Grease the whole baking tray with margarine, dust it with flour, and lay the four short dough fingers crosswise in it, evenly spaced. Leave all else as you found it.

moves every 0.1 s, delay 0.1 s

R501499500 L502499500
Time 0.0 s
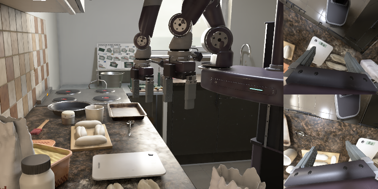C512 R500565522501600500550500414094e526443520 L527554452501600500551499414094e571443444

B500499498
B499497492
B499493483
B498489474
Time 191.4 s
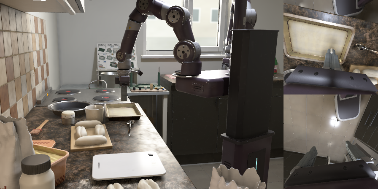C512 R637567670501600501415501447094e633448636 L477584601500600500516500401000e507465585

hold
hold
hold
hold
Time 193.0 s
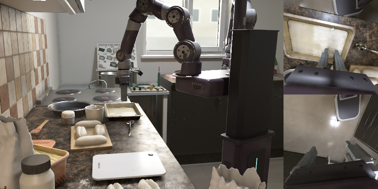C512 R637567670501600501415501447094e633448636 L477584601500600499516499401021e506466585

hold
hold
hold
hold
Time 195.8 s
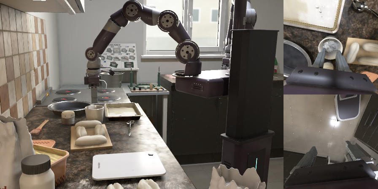C512 R636567670501600501415501447094e633448636 L442581578500600500516500401036e490474570

L500510500
L500521500500499501500
L501527500
L501527500
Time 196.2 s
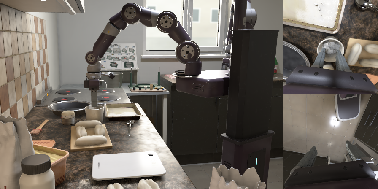C512 R636567670501600501415501447094e633448636 L442589578500600500517500401036e488479571

L501524500
L501520500
L501518499
L500517499
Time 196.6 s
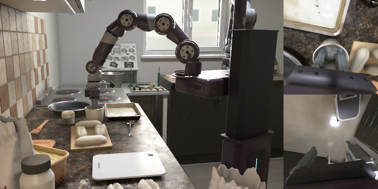C512 R636567670501600501415501447094e633448636 L442598578500600500516500401036e484485572

L501515500
L501511500
L501505500
hold
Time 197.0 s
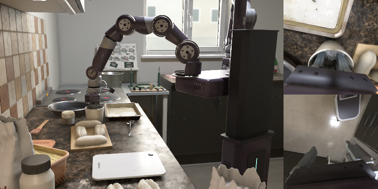C512 R636567670501600501415501447094e633448636 L442604578500600500516500401035e483489572

hold
L501499499500500500465
hold
hold
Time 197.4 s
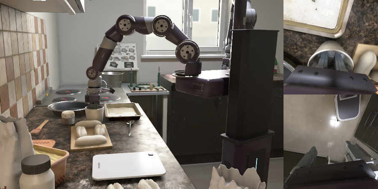C512 R636567670501600501415501447094e633448636 L442603578500600500516500401000e483489572

hold
hold
L501500500
hold
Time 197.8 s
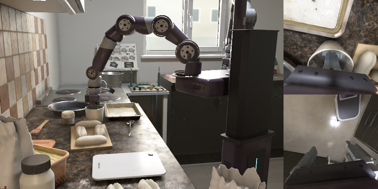C512 R636567670501600501415501447094e633448636 L442603578500600500516500401000e483489572

hold
hold
hold
hold
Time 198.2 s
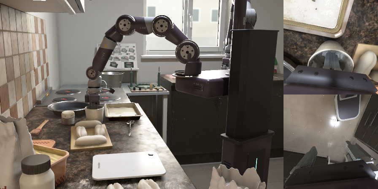C512 R636567670501600501415501447094e633448636 L442603578500600500516500401000e483489572

L501486500
L501472500500501500500
L501463500
L503461500
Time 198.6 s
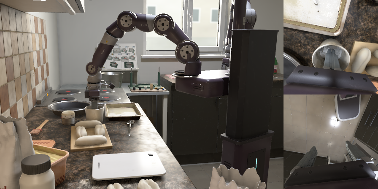C512 R636567670501600501415501447094e633448636 L442594578499600500516500401000e486482571

L506464507
L510470516
L515484527
L519497535
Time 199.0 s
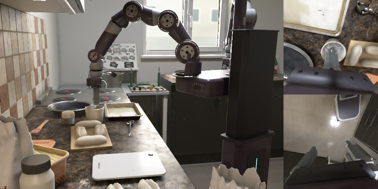C512 R636567669501600501415501447094e633448636 L446582585499600500516500401000e492473574

L521503540
L523504540
L523504540501500499500
L522504540
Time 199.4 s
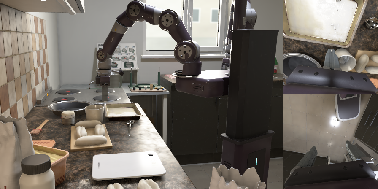C512 R636567670501600501415501447094e633448636 L455584601500600499516499401000e496473584

L522504540
L522503539
L522503539
L522504538
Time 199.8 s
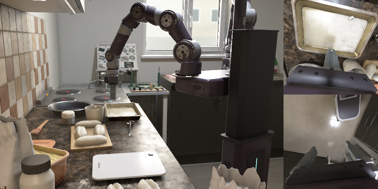C512 R636567670501600501415501447094e633448636 L464586618500600499516499401000e500474594

L520504534
L516502529
L512501521
L509501514
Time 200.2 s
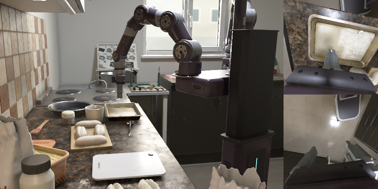C512 R637567670501600501415501447094e633448636 L470587630500600499516499401000e504476601

L504501507
L501500502
hold
hold
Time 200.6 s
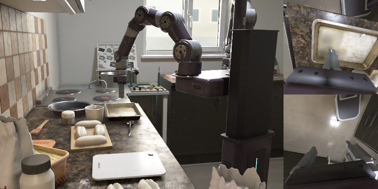C512 R637567670501600501415501447094e633448636 L471587632500600500516500401000e505476603

hold
hold
L501500499
hold
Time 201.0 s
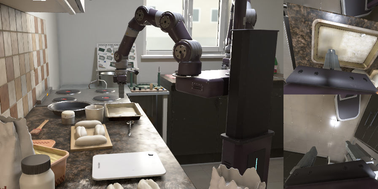C512 R637567670501600501415501447094e633448636 L471587632500600500516500401000e505476603

hold
hold
hold
hold
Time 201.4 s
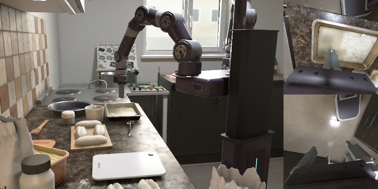C512 R637567670501600501415501447094e633448636 L472587632500600500516500401000e505476602

hold
hold
hold
hold
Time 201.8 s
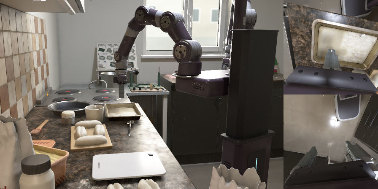C512 R637567670501600501415501447094e633448636 L472587632500600500516500401000e505476602

hold
L500500499500500500520
hold
hold
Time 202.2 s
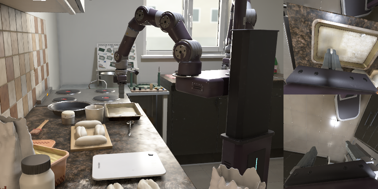C512 R637567670501600501415501447094e633448636 L471588632500600500516500401020e504476603

hold
hold
hold
hold
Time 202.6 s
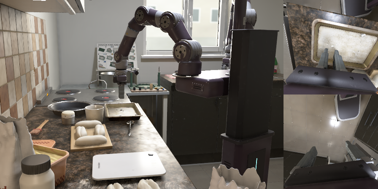C512 R637567670501600501415501447094e633448636 L471588632500600500516500401020e504476603

hold
hold
L496496487500500500530
L492493474
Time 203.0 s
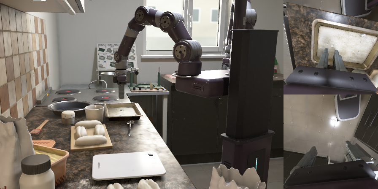C512 R637567670501600501415501447094e633448636 L471587631500600500516500401026e504476601

L488491462500499500500
L485490455
L483491451500499500500
L483492451500498500500
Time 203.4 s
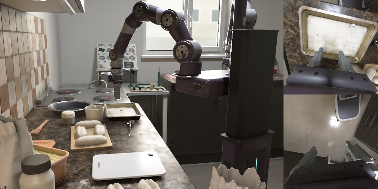C512 R637567670501600501415501447094e633448636 L464584613500600501517501401050e501471591

L483494451
L484496450499499500500
L483497450499499501500
L483499450499498501500
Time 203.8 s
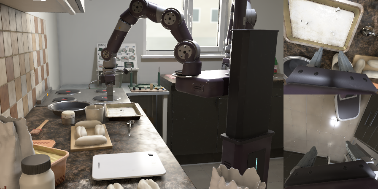C512 R636567670501600501415501447094e633448636 L457582593500600501519501402050e498469579

L483501450499498500500
L483502450
L483504450499499500500
L484506451
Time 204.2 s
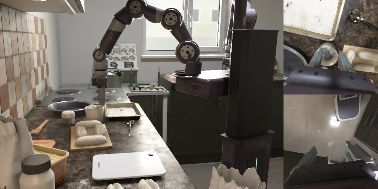C512 R636567670501600501415501447094e633448636 L449583572500600501521501402050e493471567

L484507453499498501500
L485508457
L488507464
L490506470499499500500
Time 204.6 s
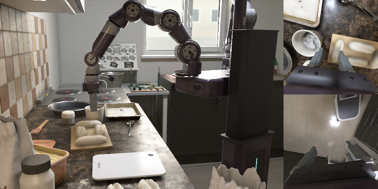C512 R636566669501600501415501447094e633448636 L443586555500600501522501403050e489476557

L493504478
L496503486
L499501493
hold
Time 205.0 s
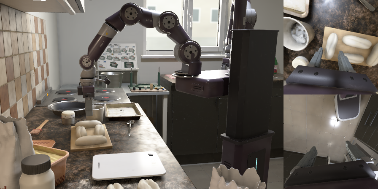C512 R636566669501600501415501447094e633448636 L441588548500600501523501403050e487479553

hold
L501499500
hold
hold
L501499501
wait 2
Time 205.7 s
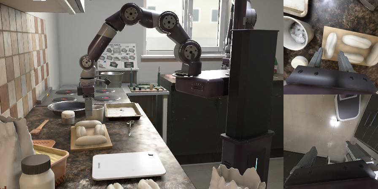C512 R636566669501600501415501447094e633448636 L440588548500600501523501403050e487479553

hold
L501510501500502501500
L500521501499504501500
L500527501499503500500
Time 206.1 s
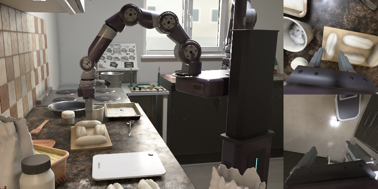C512 R637567669501600501415501447094e633448636 L441593548500600500520500402050e485482553

L499526500
L501521500
L501515500
L501507500
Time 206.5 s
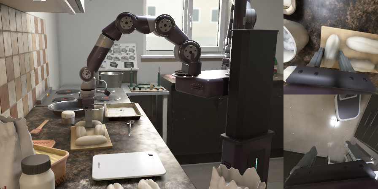C512 R636566669501600501415501447094e633448636 L440602548500600500519500402050e482489553

hold
hold
L501499500500500500497
L501499500500500500496
hold
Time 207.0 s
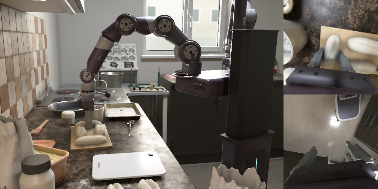C512 R636567669501600501415501447094e633448636 L440603548500600500519500402046e482490553

L501498500500500501497
hold
L501499500500500500497
hold
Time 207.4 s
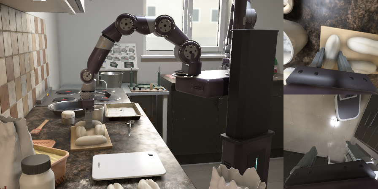C512 R636566669501600501415501447094e633448636 L440603548499600500520500402040e482489553

L501499500500500500497
hold
hold
L501497500
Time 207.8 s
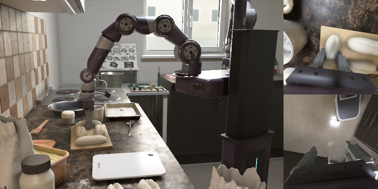C512 R636567669501600501415501447094e633448636 L440603548500600500519500402038e482489553

L501487500
L501476500
L502470500
L502470500
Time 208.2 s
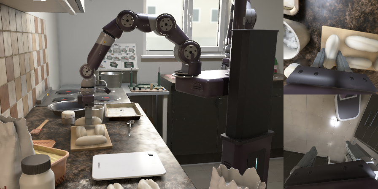C512 R636566669501600501415502447094e633448636 L440595548499600500520500402038e485483553

L502476500
L501483500
L501492500
L500496500
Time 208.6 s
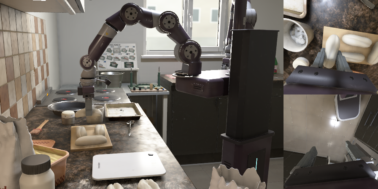C512 R636567669501600501415501447094e633448636 L440588548500600500520500402038e487479554

L500499500500500500497
L501499500500500500496
hold
hold
hold
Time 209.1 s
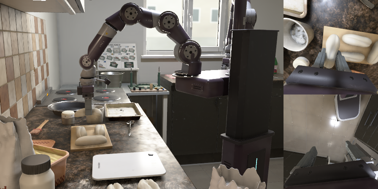C512 R636566669501600501415501447094e633448636 L440588548500600500520500402034e487479554

L505493513500501500500
L510488527
L514484539
L516481546
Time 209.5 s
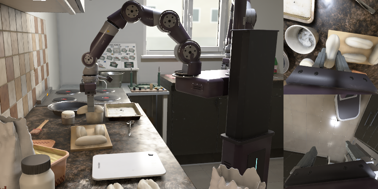C512 R636566669501600501415502447094e633448636 L443584558499600499519500402034e490474560

L518480550501501500500
L518482550
L518483550
L518484551501501499500
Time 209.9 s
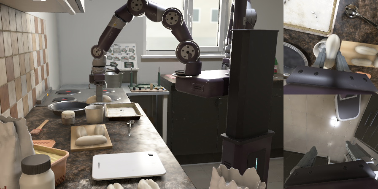C512 R636567670501600501415502447094e633448636 L451576582499600499518500402034e497467571

L518486552
L518488552
L519490552
L519492552501501499500
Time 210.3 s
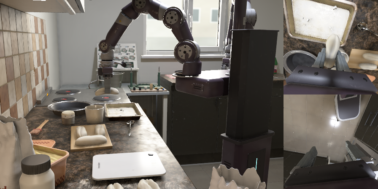C512 R636567670501600501415502447094e633448636 L458572601499600499517499401034e503464582

L518495553
L518498553
L518503552501501500500
L517509548
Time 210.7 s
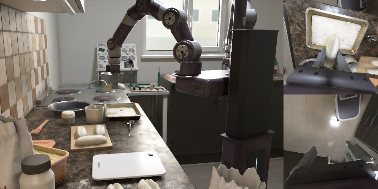C512 R636567670501600501415501447094e633448636 L466571623500600499516499401034e507466593

L513517539
L510524530
L507530519
L504533511
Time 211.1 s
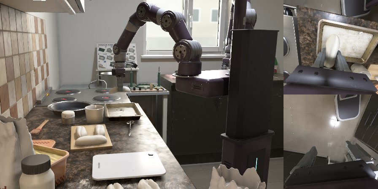C512 R637567670501600501415501447094e633448636 L470581637500600499515499401034e506474603

L502535505
L501536502
L500535500
L500531499
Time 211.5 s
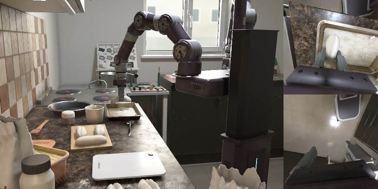C512 R636567670501600501415501447094e633448636 L471596638500600499515499401034e502485608

L500524499
L501517499501500500513
L501508499
hold
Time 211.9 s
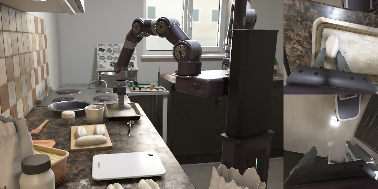C512 R637567670501600501415501447094e633448636 L471604638500600500515500401034e500491609

hold
L500500499
hold
hold
